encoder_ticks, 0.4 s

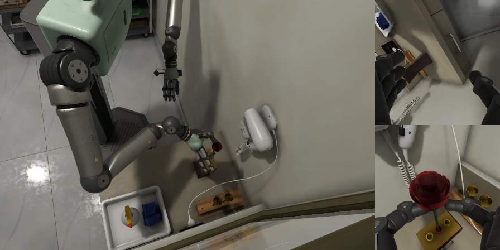R joints 34 47 -77 115 48 -58 126, 617 -201 1069, 91 -6 -40, -4 -100 6, 18, tips 0 -19 129, 23 94 137, 0 16 130, -23 93 136. L joints 51 62 -110 126 -1 -24 17, 356 81 942, 33 -63 -71, 19 78 -60, 94, tips 0 57 145, 23 -55 147, 0 -55 147, -23 -55 146. Torso joints 905. Base. Camera 445 -581 2064, 2 42 -91, 96 26 14
2430,2586,1170,3359,2599,1392,3487,18,0,-19,129,23,94,137,0,16,130,-23,93,136,2629,2754,802,3487,2039,1779,2244,94,0,57,145,23,-55,147,0,-55,147,-23,-55,146,905,0,0,2048

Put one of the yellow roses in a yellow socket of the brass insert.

2425,2594,1144,3407,2690,1380,3409,17,0,-19,129,23,104,128,0,17,130,-23,102,130,2630,2755,802,3489,2038,1779,2244,95,0,57,145,23,-55,147,0,-56,147,-23,-55,146,904,0,0,2048
